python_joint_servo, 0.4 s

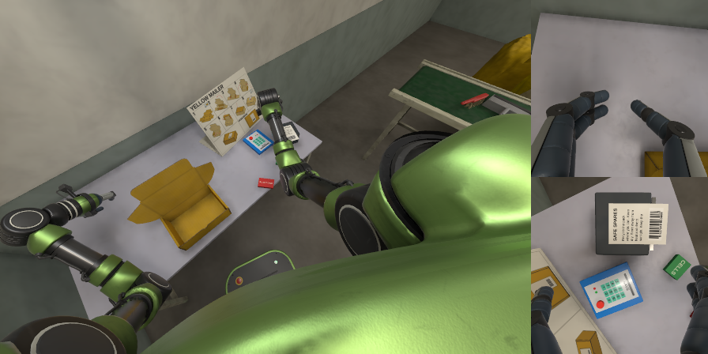R joints 7 34 76 -5 -68 166, 725 -345 144, 0 -24 -97, -100 -3 0, 126, tips 0 -95 132, 12 95 134, -12 94 134. L joints 35 15 108 51 -102 82, 579 428 185, 50 10 -86, 28 -96 5, 30, tips 0 24 146, 12 -23 146, -12 -23 146. Torso joints 612. Base. Camera 96 -27 820, 45 -21 -87, -42 -91 0
right.servo_j([0.126, 0.589, 1.325, -0.091, -1.187, 2.896])
right.gripper.move(0.126)
right.move_thumb(0.000, -0.095, 0.132)
right.move_index(0.012, 0.095, 0.134)
right.move_middle(-0.012, 0.094, 0.134)
left.servo_j([0.606, 0.261, 1.881, 0.894, -1.775, 1.424])
left.gripper.move(0.030)
left.move_thumb(0.000, 0.024, 0.146)
left.move_index(0.012, -0.023, 0.146)
left.move_middle(-0.012, -0.023, 0.146)
torso.move(0.612)
base.move(0.000, 0.000, 0.000)

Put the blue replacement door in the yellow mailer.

right.servo_j([0.066, 0.602, 1.153, 0.090, -1.021, 2.640])
left.move_thumb(0.000, 0.025, 0.145)
left.move_middle(-0.012, -0.023, 0.147)
